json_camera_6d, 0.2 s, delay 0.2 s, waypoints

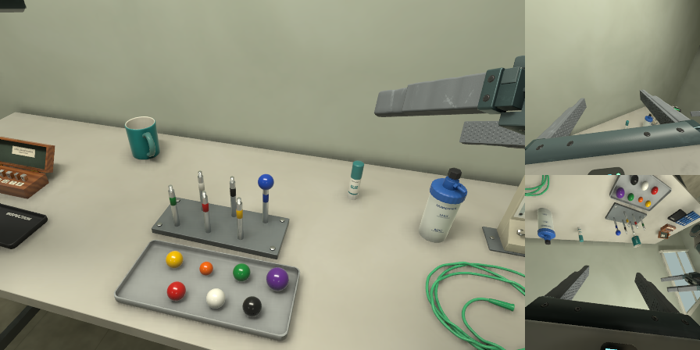R 176 -57 368, -35 -13 93, -91 -19 -37, 109. L -204 -280 503, 80 -26 55, 60 19 -78, 128. Camera 529, 1 -82 -57
{"right": {"position": [0.176, -0.057, 0.368], "rotation": [-0.224, 0.973, 0.046, -0.908, -0.192, -0.373], "gripper": 0.109}, "left": {"position": [-0.204, -0.280, 0.503], "rotation": [-0.094, -0.947, -0.308, 0.597, 0.194, -0.779], "gripper": 0.128}}

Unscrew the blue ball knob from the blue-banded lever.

{"right": {"position": [0.116, -0.062, 0.462], "rotation": [-0.552, 0.786, -0.279, -0.815, -0.579, -0.020], "gripper": 0.089}, "left": {"position": [-0.204, -0.280, 0.503], "rotation": [-0.095, -0.947, -0.308, 0.595, 0.194, -0.780], "gripper": 0.128}}
